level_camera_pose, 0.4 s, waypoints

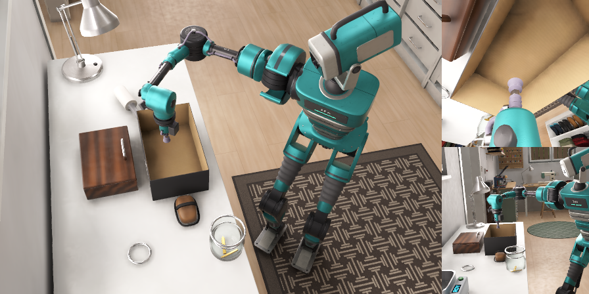R -140 1135 950, 0 100 -1, 40 1 91, 40. Camera 1269, 3 77 63, 100 -3 0
R465784487500600499540501591040

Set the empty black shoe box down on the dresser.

R465768487500600500540500591040
